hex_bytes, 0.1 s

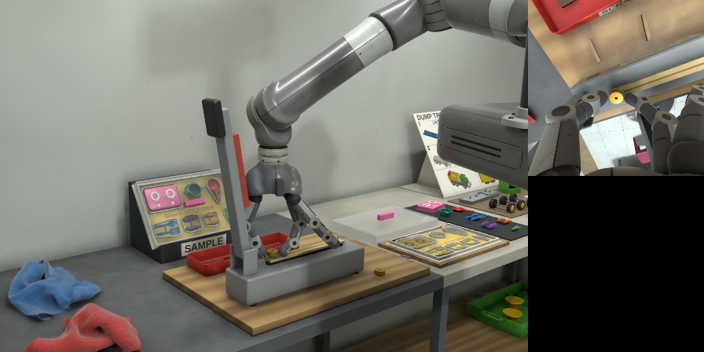R 19 428 1209, 0 100 0, 98 0 21, 28, tips 0 -27 176, 30 123 159, 0 25 178, -30 121 160. Camera 543, 0 23 97, 100 -1 0

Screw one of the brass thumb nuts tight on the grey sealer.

800800800800800800D0A80080080080080A7ED8008008008007EC810
